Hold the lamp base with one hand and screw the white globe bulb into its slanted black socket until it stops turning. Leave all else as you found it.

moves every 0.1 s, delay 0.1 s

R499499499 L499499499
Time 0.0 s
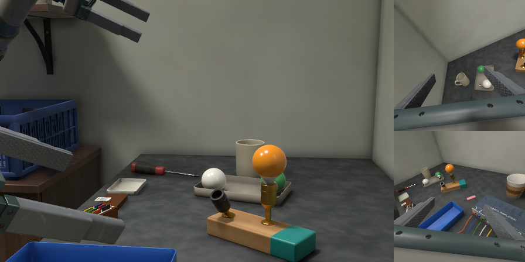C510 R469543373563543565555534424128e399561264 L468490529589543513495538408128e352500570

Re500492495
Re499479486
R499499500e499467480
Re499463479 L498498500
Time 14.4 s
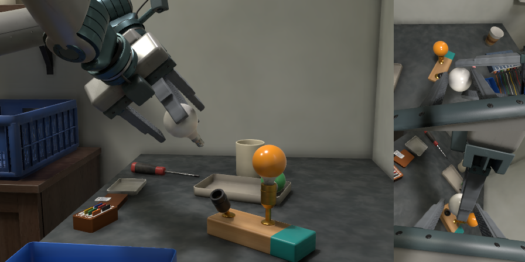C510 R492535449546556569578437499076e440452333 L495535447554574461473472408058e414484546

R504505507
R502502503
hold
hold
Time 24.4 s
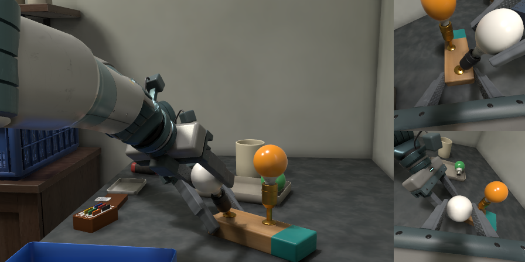C510 R506563451549560563584485449059e455503328 L514586460554568451434499425072e417510546

R499503497491513516500
R498503497491513517500
R498503497493511515500
R498502498494508512500
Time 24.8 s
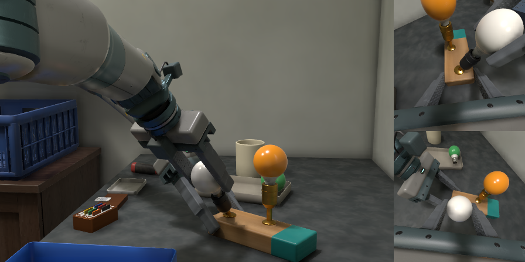C510 R506564450544576548577495437059e455495337 L514586460554568451434499425072e417511546

R499501499497505507500
R500501500500503502500
R500501500501501500500
hold
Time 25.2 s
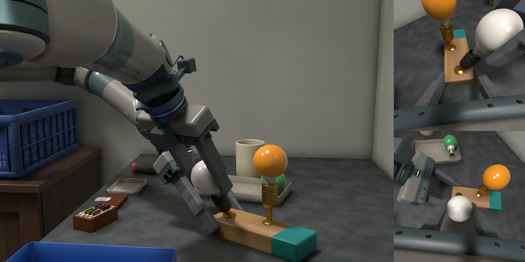C510 R505564450539582541573500431058e455493341 L514586460555568451434499425072e417511546

hold
hold
R500501500505511505500
R500501500511523512500
R500501500517537519500
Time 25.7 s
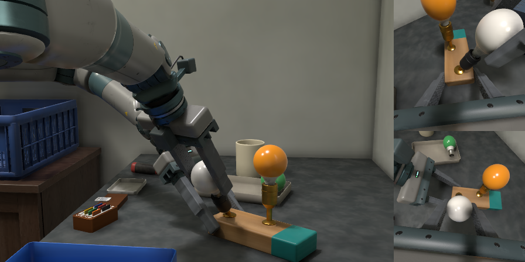C510 R505564450539582541571502429058e455493341 L514586460555568451434499425072e417511546

R500501500522547524500
R500501500524552527500
R500501500525554528500e501518501
R500501500525554528500
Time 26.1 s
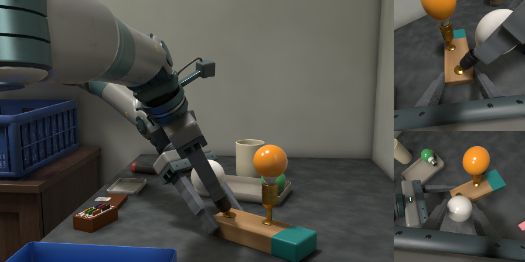C510 R505564450538583541523535409058e456499341 L514586460555568451434499425072e417511546

R500501500525554528500
R500501500525555528500
R500501499525555528500
R500501499525554529500
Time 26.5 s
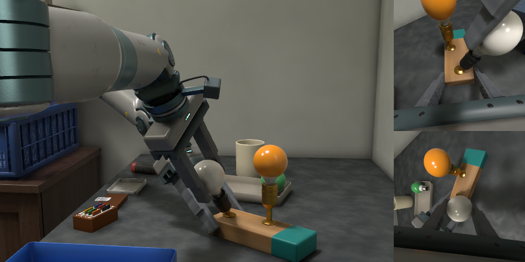C510 R505564450537583541452556432058e456505340 L514586460555568451434499425072e417511546

R500501499525554529500e500521502
R500501499525554529500
R500502499525554528500
R500502499525554528500
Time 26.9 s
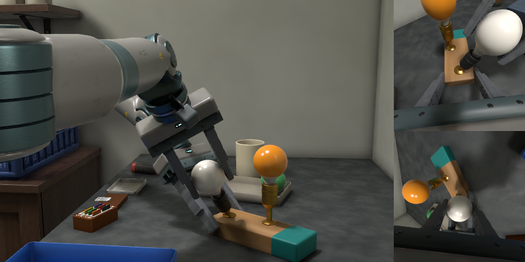C510 R505564450537583543409542496058e456512340 L513586460555568451434500425072e417511546

R500502499525554529500
R500502499526555529500
R500502499525555529500
R499502499525554528500e496525506
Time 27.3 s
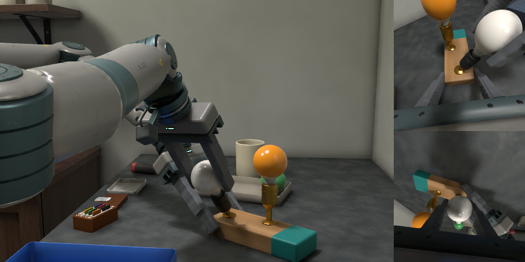C510 R506564450537582544422502562058e455521340 L513586460555568451434500425072e417511546

R499502499525554528500
R499502499525554528500
R499502500525554528500
R499502500525554529500
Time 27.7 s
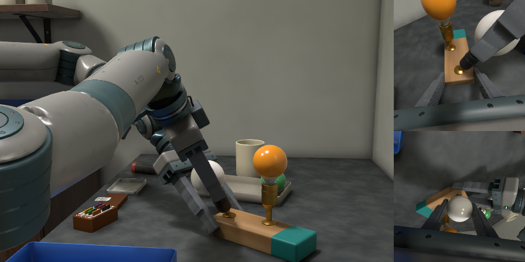C510 R506564450538581544481460590058e454530342 L513586460554568451433500425072e417511546

R499502500526554529500e492528513
R499502500526554529500
R499501500525554528500
R499501500525554528500
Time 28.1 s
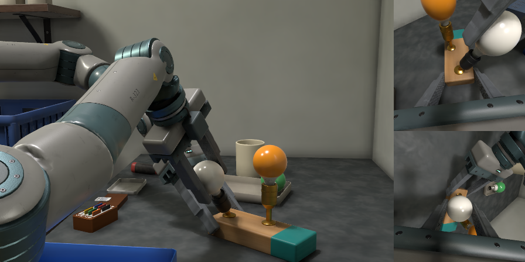C510 R506564450539581544552441562058e451539346 L513586460554568451433500426072e417511546

R499501501525553528500e489526522
R499501501522547525500
R499501501518538520500e486526526
R499501501512524513500
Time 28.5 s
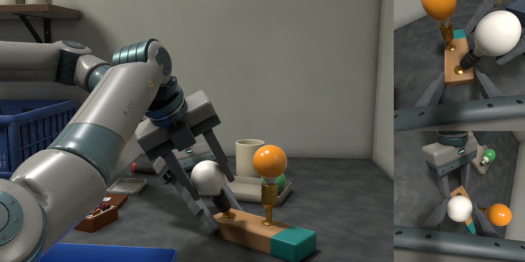C510 R506565450540581542590456499058e448548352 L513586460554568451433499425072e417511546

R500500501506512506500
R500500500
hold
hold
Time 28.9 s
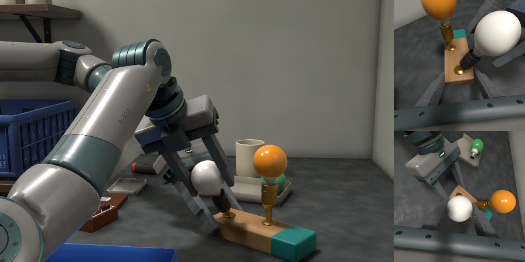C510 R506565450540581542591468476058e445553357 L513586460554568451433499425072e417511546

R499499500
R498497499
R498496498
R497495498
R497494498
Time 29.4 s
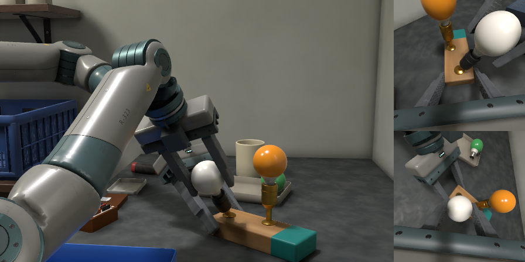C510 R506565450540581542591468475058e445554357 L513586460554568451433500425072e417511546

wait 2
L500500501
R498495499
R499499499500500500500
hold
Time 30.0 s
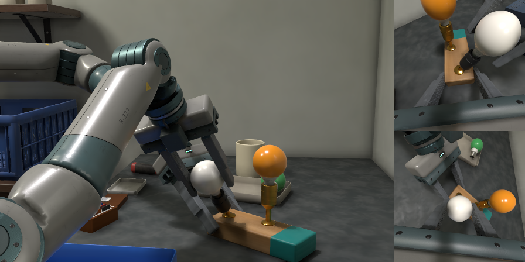C510 R505565450540582542591468475058e445554357 L513586459554568451433499426072e417511546

hold
hold
R499496499501501500513
R498495499500499500500
R498495499495489495500
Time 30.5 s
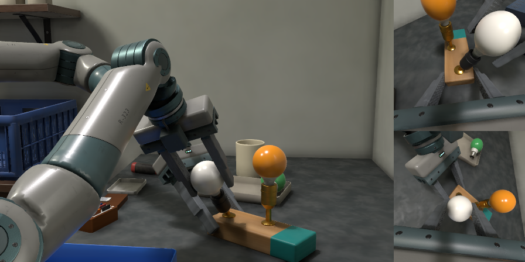C510 R505565450540582542591468475066e445554357 L513586460554568451433500426072e417511546

R499498499489476488500
R499499499482462481500
R500499499478453476500e513475481
R500499500475448474500
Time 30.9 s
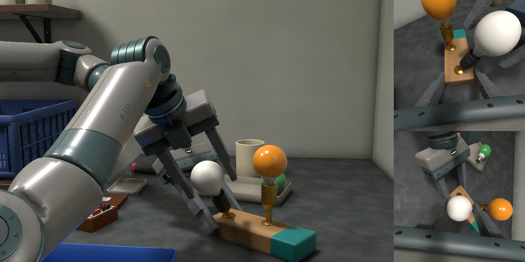C510 R505564450540582542590456501071e447550354 L513586460554568451433500425072e417511546

R500499500474446473500
R499499499474445473500
R499499499475445473500e509472484
R499500499475445472500
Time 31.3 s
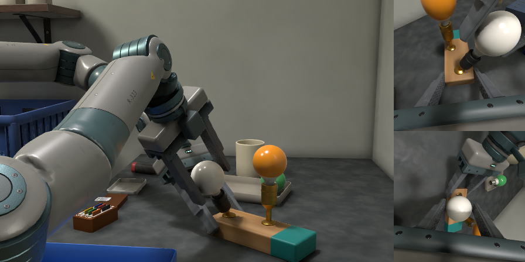C510 R505564450539582542549443566071e451540348 L513586460554568451433500425072e417511546

R499500499475445472500
R499500499474446472500
R500499499474446473500e506471493
R499499500474446472500
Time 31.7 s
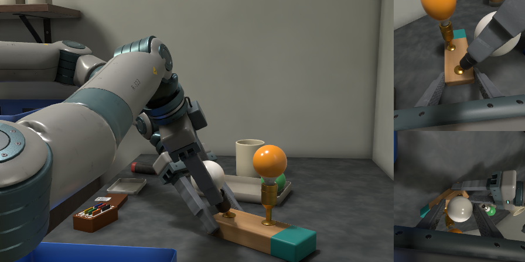C510 R505564450539582542477464590071e454531343 L513586460554568451433500425072e417511546

R500499499475445472500
R499499499475445472500
R499498499475446472500
R498498500475446472500e503474499
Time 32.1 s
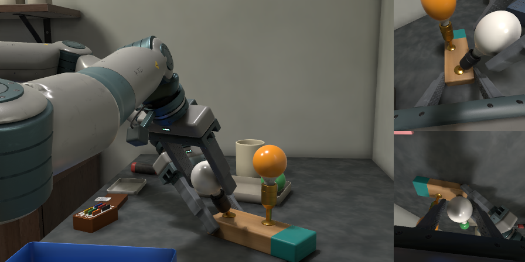C510 R506564450539582543419508558071e455522340 L513586460554568451433500425072e417511546

R499499499475446472500
R500499499474445472500
R499499498474445472500
R499498499475445471500
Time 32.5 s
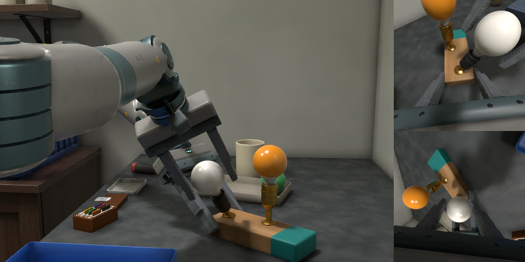C510 R505564450538582543412547490071e456513339 L513586460554568451433500425072e417511546

R499498499475446471500e500480500
R499499499475446472500
R499499499475446472500
R499500499475445472500
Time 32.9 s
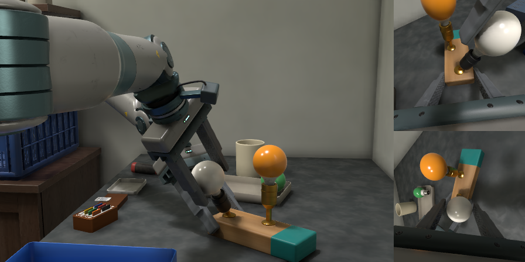C510 R505564450539582543460556428071e456505339 L513586460554568451433500425072e417511546

R499499499475445471500e499483502
R499499499475445471500
R499499499475446471500
R499498499475446472500
